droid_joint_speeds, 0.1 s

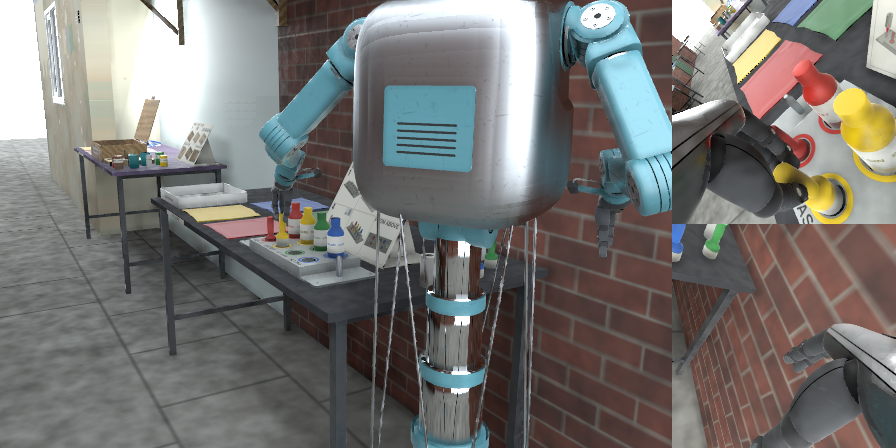R joints -35 28 -7 136 8 -58 16, 250 -241 180, 0 0 -100, 98 18 0, 96, tips 15 -12 123, 21 106 124, 4 106 125. L joints -15 44 22 71 23 -46 43, 279 694 129, 0 0 -100, -49 -87 0, 15, tips 14 -29 124, 21 -59 126, 4 -60 125. Torso joints 515. Base. Camera -1187 -489 532, 81 54 -22, 56 -83 0

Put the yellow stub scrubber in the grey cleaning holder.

[0.00, 0.00, 0.00, 0.00, 0.00, 0.00, 0.00, 0.00, 0.000, 0.000, 0.000, 0.000, 0.000, 0.000, 0.000, 0.000, 0.000, 0.05, -0.02, -0.03, -0.09, -0.02, 0.07, -0.02, 1.00, 0.000, 0.000, 0.000, 0.000, 0.000, 0.000, 0.000, 0.000, 0.000, 0.000, 0.000, 0.000, 0.00]
